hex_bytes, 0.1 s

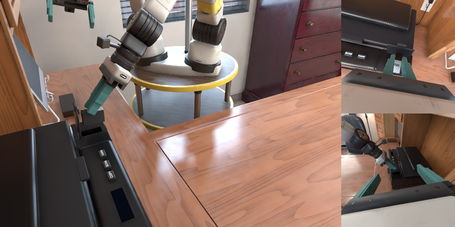R -314 163 839, 23 43 -87, -89 -27 -37, 110. L -230 354 618, -60 74 -30, -44 0 90, 21. Camera 1373, -1 52 85, 100 3 0

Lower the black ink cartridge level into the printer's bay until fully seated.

8008008008008008000008028028457FC80C801FFF
